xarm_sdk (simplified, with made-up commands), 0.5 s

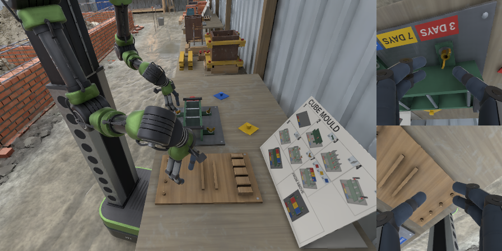R 493 -322 1014, 0 0 -100, -42 -91 0, 39, tips 0 -29 145, 12 28 147, -12 28 146. L 289 174 929, 31 -2 -95, 6 100 0, 40, tips 0 29 145, 12 -28 147, -12 -28 147. Base. Camera 637 -702 1500, -25 76 -60, 96 27 -6
right.set_servo_cartesian([493.0, -322.2, 1013.7, -179.9, -0.3, -24.8])
right.set_gripper_position(265)
right.move_thumb(0.0, -28.5, 145.3)
right.move_index(11.5, 28.1, 146.9)
right.move_middle(-11.5, 27.7, 146.5)
left.set_servo_cartesian([289.0, 174.3, 928.5, 179.9, 18.0, 176.4])
left.set_gripper_position(269)
left.move_thumb(0.0, 29.2, 145.5)
left.move_index(11.5, -27.8, 146.7)
left.move_middle(-11.5, -27.9, 146.9)
base.move(0.0, 0.0, 0.0)

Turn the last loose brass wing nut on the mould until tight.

right.set_servo_cartesian([493.4, -322.4, 1013.5, -179.8, -0.2, -24.8])
right.set_gripper_position(264)
right.move_thumb(0.0, -28.1, 145.2)
right.move_index(11.5, 28.8, 146.6)
right.move_middle(-11.5, 27.8, 146.4)
left.set_servo_cartesian([297.1, 173.8, 903.3, 180.1, 18.0, 176.7])
left.set_gripper_position(268)
left.move_thumb(0.0, 29.4, 145.6)
left.move_index(11.5, -27.9, 146.6)
left.move_middle(-11.5, -28.0, 146.8)
base.move(0.2, 0.1, 0.0)
